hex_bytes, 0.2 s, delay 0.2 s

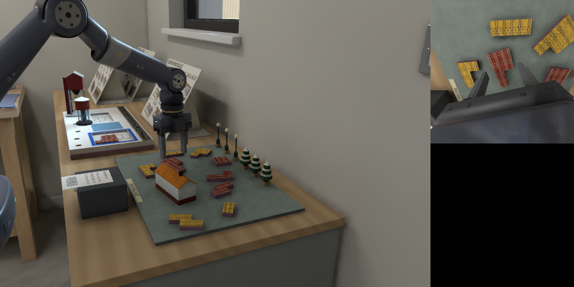R -124 395 1049, 1 100 0, 77 0 64, 65. Base. Camera 452, 0 33 94, 100 -1 0

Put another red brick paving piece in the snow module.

8008058878008008007C0800800800
